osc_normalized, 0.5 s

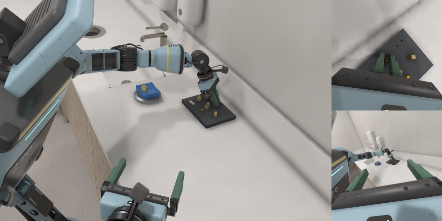R 488 -151 400, 3 100 -7, 100 -3 1, 110. L 576 646 35, 47 -9 -88, -20 -98 -1, 15. Base. Camera 604 -612 917, -16 78 -61, 97 23 5

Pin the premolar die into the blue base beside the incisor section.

[0.000, 0.000, 0.000, 0.000, 0.000, 0.000, -1.00, -0.002, 0.002, 0.062, 0.000, 0.000, 0.000, 1.00, 0.000, 0.000, 0.000]
